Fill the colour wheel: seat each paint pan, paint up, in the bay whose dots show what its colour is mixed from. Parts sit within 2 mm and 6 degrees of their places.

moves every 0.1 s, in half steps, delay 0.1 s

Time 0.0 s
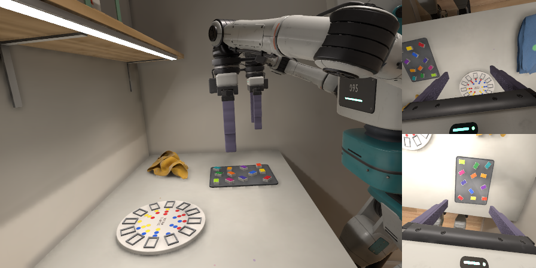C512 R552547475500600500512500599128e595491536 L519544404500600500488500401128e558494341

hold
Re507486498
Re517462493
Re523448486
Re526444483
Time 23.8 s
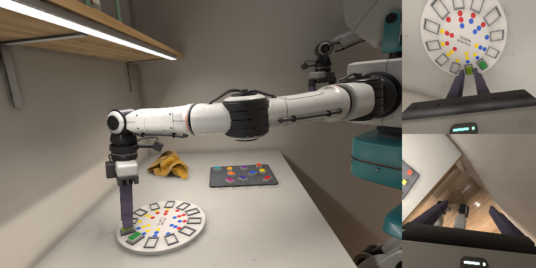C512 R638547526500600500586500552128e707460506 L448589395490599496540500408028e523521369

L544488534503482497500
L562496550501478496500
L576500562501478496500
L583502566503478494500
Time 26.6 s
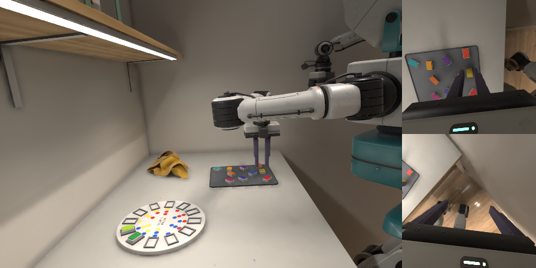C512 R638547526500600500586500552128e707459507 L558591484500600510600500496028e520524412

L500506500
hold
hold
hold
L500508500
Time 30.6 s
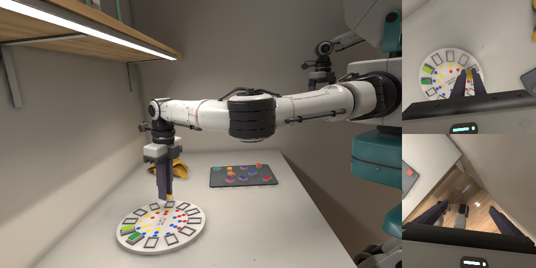C512 R638547526500600500586500552128e707459507 L467587422491600505544500590019e525521365

Re500502500 L416500444499470501500e486498536
L428504454500470503500
L441504464500472503500
L463506478497480503500
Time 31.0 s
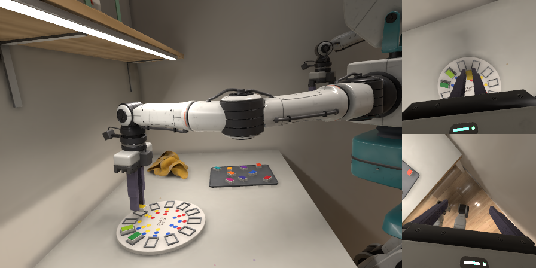C512 R638547526500600500586500552128e707459506 L449587410491600503522499597019e522521373

L481506491499490501500
L494506497499496501500
L499506499
L500504500
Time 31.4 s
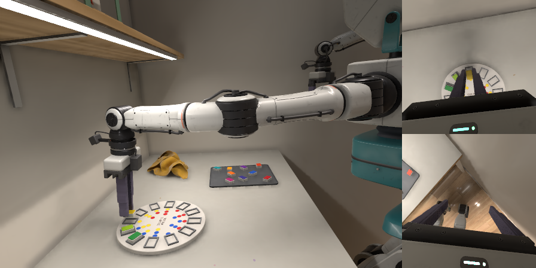C512 R638547526500600500586500552128e707459506 L444589406490599501512500599019e521522378

hold
hold
hold
hold
L499508501
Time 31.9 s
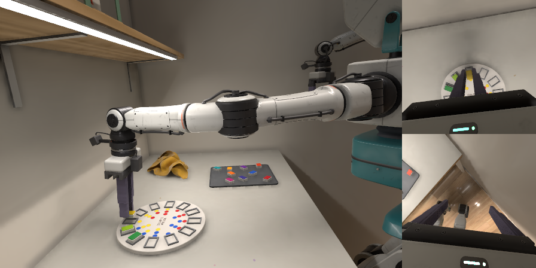C512 R638547526500600500586500552128e707459507 L444589406490599501512500599019e521522378

L499516501
L500518500
L500514500
L500512500
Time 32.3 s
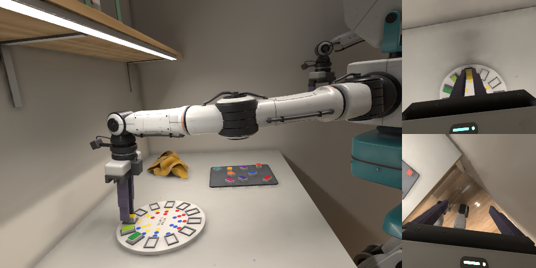C512 R638547526500600500586500552128e707459507 L444592406490599501512500599019e521522378

L500512500
L500508500
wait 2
L500504500500500500510
L500504500500500500509
L500502500
